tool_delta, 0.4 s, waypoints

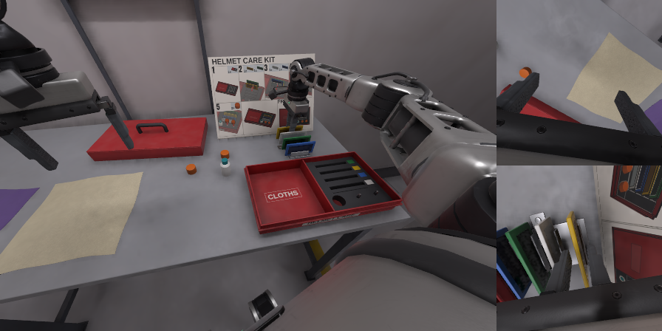R 169 361 577, 0 100 0, -19 0 98, 24. L -288 194 233, 0 100 0, -88 0 -48, 110. Base. Head -28 45. Camera 413, 0 70 71, 100 0 0

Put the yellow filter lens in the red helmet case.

R500500500500500501476 L501500499 B499500500
